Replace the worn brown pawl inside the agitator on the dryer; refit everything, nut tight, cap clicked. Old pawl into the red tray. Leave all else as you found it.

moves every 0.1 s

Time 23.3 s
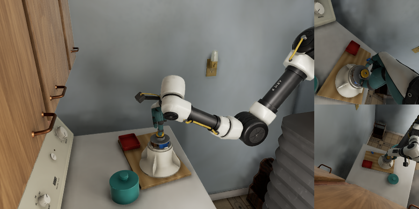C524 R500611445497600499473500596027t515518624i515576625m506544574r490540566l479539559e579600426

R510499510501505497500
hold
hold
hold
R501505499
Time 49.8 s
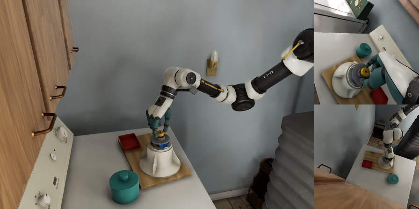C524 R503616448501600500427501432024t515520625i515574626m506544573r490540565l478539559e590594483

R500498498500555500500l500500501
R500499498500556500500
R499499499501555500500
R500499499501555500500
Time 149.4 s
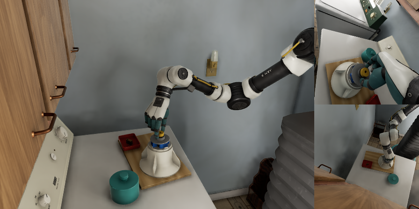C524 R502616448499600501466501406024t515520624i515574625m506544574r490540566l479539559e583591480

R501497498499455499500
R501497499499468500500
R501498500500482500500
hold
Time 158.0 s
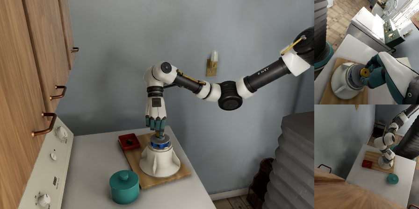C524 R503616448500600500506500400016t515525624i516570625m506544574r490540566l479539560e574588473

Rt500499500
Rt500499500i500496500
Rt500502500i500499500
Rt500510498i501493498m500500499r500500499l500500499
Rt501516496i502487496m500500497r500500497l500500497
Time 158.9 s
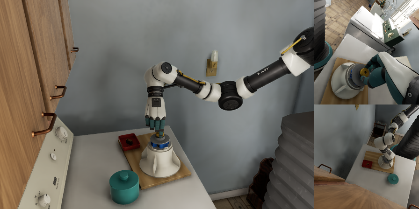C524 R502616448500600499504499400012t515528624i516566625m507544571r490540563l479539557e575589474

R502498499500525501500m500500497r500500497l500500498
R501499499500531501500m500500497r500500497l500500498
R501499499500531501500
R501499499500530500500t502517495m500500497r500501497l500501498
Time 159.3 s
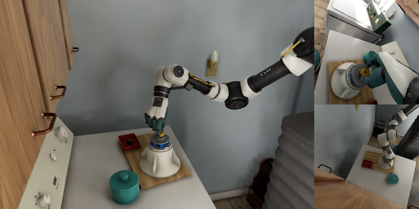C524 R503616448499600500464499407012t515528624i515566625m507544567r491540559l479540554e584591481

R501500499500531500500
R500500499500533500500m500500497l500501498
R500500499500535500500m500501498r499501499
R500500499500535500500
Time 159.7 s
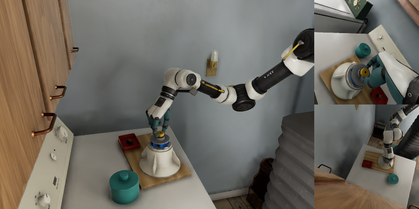C524 R503617448499600500432499427012t515528624i515566625m507544564r491541557l479541552e592595482

R500500499500535500500
R500500499500535500500r500502499l500501500
R500500499501535500500
R500500499501535500500
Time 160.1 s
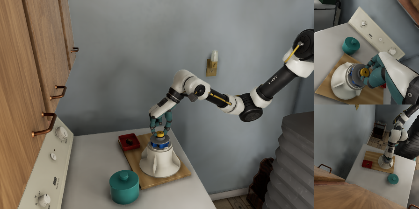C524 R503617448499600499404499471013t515528624i515566625m507545563r490543556l478542551e596603472

R500500499501536500500
R500500500501535499500
R500500500500536499500
R500500500500535499500
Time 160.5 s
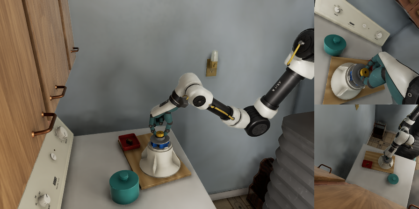C524 R502617448499600500402499519013t515528624i515565625m507545563r490543556l478542551e595609454

R500499500501535500500
R501499500501534500500
R501499500501526500500
R501499500501518499500
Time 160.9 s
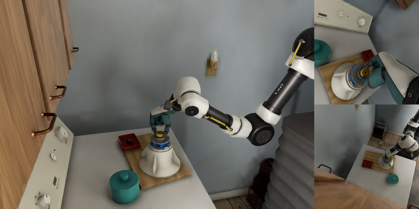C524 R502617448499600500419499559013t513527624i515565625m507545563r490543556l478542551e592609439

R501499500501513499500
R501498500500497501500
Rt506518495
hold
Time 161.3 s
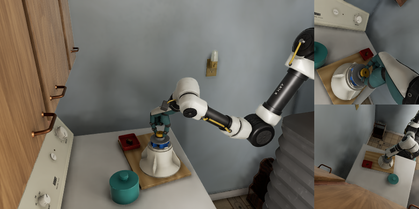C524 R502617448499600500422499563013t512527624i516565625m507545563r490543556l478542551e592608439

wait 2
R501498499t503512497i501491497
Rt501503500i500498500
R501497500t500498500i500501500
R501496500t500496500i500503500
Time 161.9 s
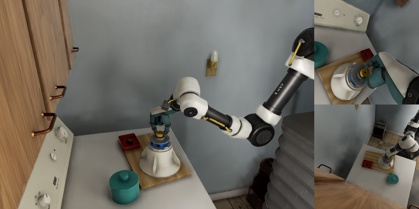C524 R502616448499600500421499561015t513526624i515566625m507545563r490543556l478542551e592608439

R501497499t501493500i500507500m500500501r500499501l500500501
Rt501492500i500509501m500499505r500498504l501498503
Rt502495500i500506501m500498507r500499503l501497504
Rt501498500m500499507r500498506l500499504
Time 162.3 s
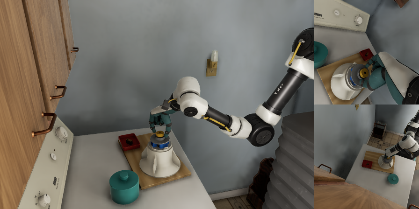C524 R502616448498600500421499561026t515518624i515575626m507543569r490542559l479540554e592608439

Rm499500506r500499504l500500503
Rr500500504l500500503
R501497499r500500502
R501489499m500500501r500500502l500500502
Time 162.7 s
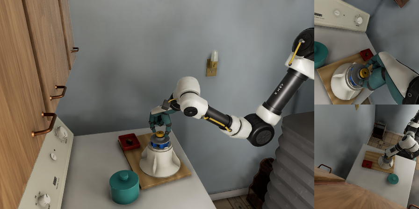C524 R502616448499600500421499561027t515518624i515575626m506543573r490541564l478540558e592608439

R501481499r500500502
R498481496499500501500i499501500r500500502l501500501
R495488491497500501500
R488497484494499504500
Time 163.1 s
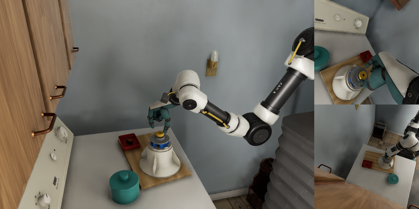C524 R501610446497600498421499561027t515518624i515576626m506543574r490541566l479540559e588607437

R482505477492499506500
R479511473489499509500
R478514472486499510500
R479516472485499511500
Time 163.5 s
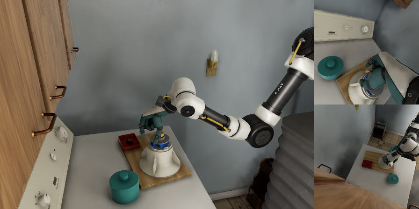C524 R491615435486597481420500560027t515518624i515576626m506543574r490541566l479540559e588607434

R480517474485499511500
R480518475484499511500
R479519474484499512500
R478521473485499511500
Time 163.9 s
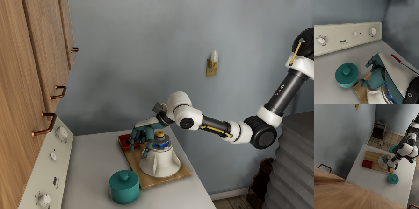C524 R483621425474590464419501559027t515518624i515576626m506543574r490541566l479540559e591608433

R479522473486499510500
R483519477490499508500
R488514483493499506500
R494508490
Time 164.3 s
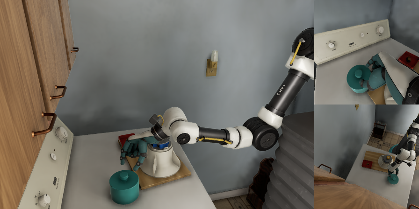C524 R475630415466580450418501557027t515518624i515576626m506543574r490541566l479540559e591608431

hold
hold
hold
R498504496
R495509492
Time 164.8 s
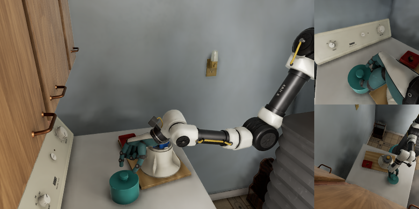C524 R474632414465579450418501557027t515518624i515576626m506543574r490541566l479540559e591608431

R494512490
R495511491
R496509493
R498506494
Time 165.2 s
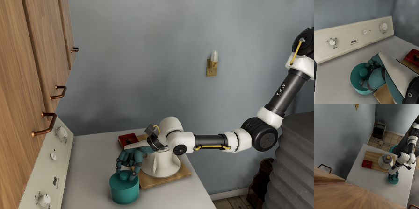C524 R472636411465579450418501557027t515518624i515576626m506543574r490541566l479540559e589606428

hold
R500500498
hold
hold
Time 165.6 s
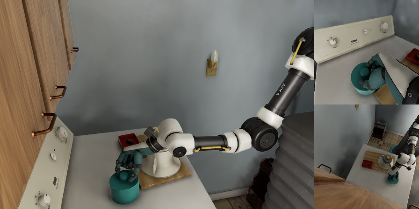C524 R472637410465579450418500557027t515518624i515576626m506543574r490541566l479540559e589606427

hold
R502498500t500505500i500494500
hold
Rt500505500i500493500
R501498499t500504500i500493500
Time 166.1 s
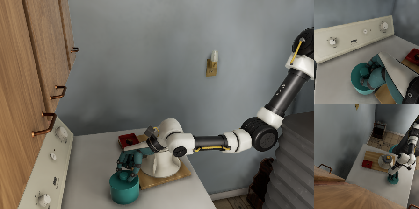C524 R472637410465579450418500557019t515523624i515570626m506543574r490541566l479540559e589606428

Rt500504500i500493500
Rt500504500i500493500
Rt500499500i500497499
Rt500506498i501491497r500500499
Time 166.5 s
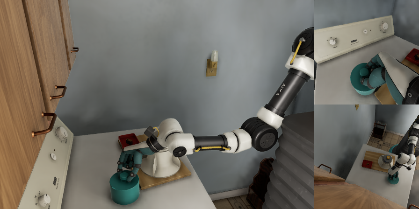C524 R472637410465579450418500557016t515523625i515565626m506543574r490541566l479540559e589606428

Rt501514496i502486495m500500497r500500497l500500498
Rt502520495i503483494
Rm500500497r500500497l501500497
Rm500500497r500500497
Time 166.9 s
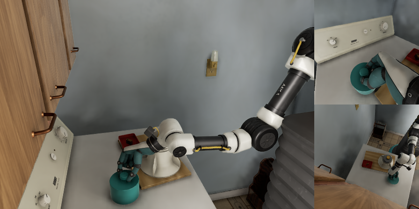C524 R472637410465579450418501557013t515525624i515564625m506543571r490541563l479540556e589606428

Rt501515496i502486496m500500497r500500497l501500498
Rt500509498i501491498m500500497r500500497l500500498
Rt500507498i501493498m500500497r500500497l500500498
R501496500m500500497l500500498
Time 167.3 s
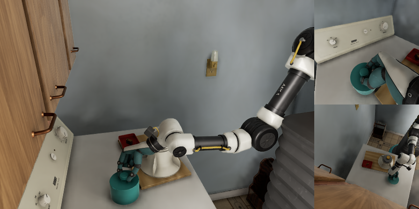C524 R472637410465579450418501557014t515525624i515564625m506544567r491540559l479540554e589606428

R501487500m500500497r500501498l500501498
R502475500m500501498
R504462502500501501500
R508453506t501509498i501492498m500501499r499501499l500501499
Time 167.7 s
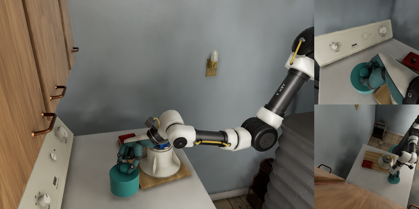C524 R472627411464579450419500558015t515524624i515564625m506544564r491541558l479541552e589606427

R513449513500502500500t501511498i501490498
R517449519t502513497i502488497r499501499
R521453524501502500500t502515497i502487496m500500499r500501499
R524456527500502500500t502516496i502485495
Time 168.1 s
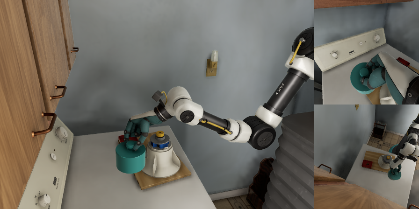C524 R479608419463579451420500560014t515525624i515564625m506545563r490542557l478542551e589607431

R527460530500502500500t502518496i502483495r500501499
R529463532500502500500
R531467534
R532471536500502500500i503483494
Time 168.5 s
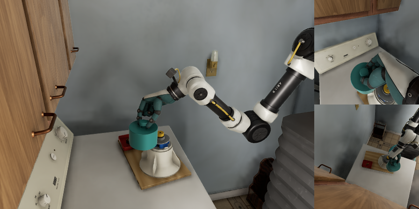C524 R488596431462579452422500562014t515526624i515564626m506545563r490543556l478542551e590608444

R533477537500502500500
R531485536
R526495529501501500500
R520504521
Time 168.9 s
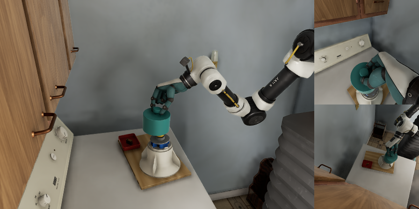C524 R501591446460579454423499564014t515525624i515563625m506545563r490543556l478542551e598605471

R512511510
R506514504
R502510500
hold
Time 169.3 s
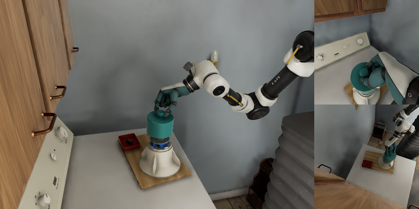C524 R503596448460579454423499564014t515525624i515563625m506545563r490543556l478542551e605603479

hold
hold
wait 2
R500498498
R499498497
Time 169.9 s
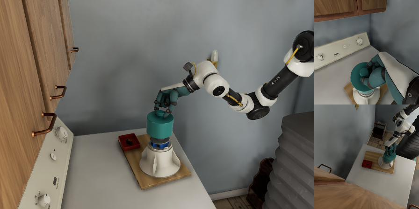C524 R503596448460579454423499564014t515525624i515563625m506545563r490543556l478542551e605603480

hold
hold
hold
R501500500498500497500
